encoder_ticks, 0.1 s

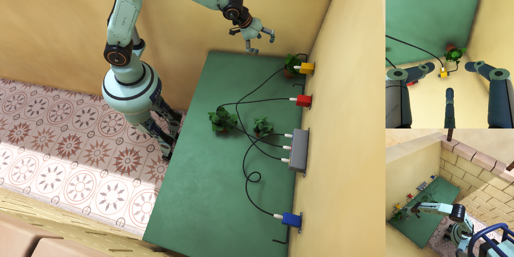R joints -14 24 96 13 25 -53, 614 186 282, 48 24 -84, 43 78 46, 67, tips 0 -41 144, 36 20 144, -36 21 144. Torso joints 314. Base. Camera 655 -669 1043, -26 42 -87, 95 28 -15
1883,2317,3135,2194,2332,1445,67,0,-41,144,36,20,144,-36,21,144,314,0,0,2048

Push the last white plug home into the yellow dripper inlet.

1880,2293,3148,2189,2355,1451,67,0,-41,143,36,20,144,-35,21,144,314,0,0,2048
